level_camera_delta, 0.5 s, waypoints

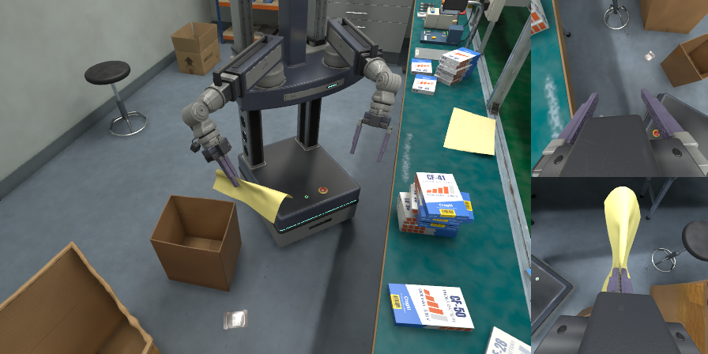R -117 709 720, 45 80 -39, -56 -8 -83, 2. L 311 724 852, -24 87 -43, -87 0 49, 80. Camera 1490, -3 69 72, 100 4 0

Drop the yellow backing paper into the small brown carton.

R322513594508511506498
